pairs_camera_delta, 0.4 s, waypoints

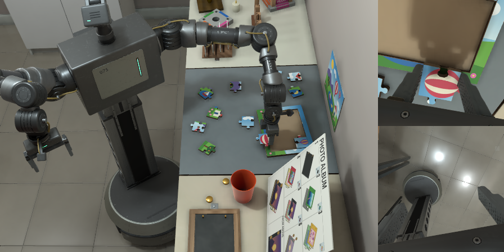R -453 113 1493, 8 62 78, -87 42 -25, 110. L 358 48 1991, 7 62 78, 7 78 -62, 55. Base. Camera 2557, -8 -62 -78

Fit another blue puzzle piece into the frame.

R: position x=+0 y=+0 z=+0 | L: position x=+63 y=-15 z=+1 rotation rx=+3.2 ry=+26.1 rz=+32.5 grip=-7 | base forward=+0 left=+0 turn_left=+0.0
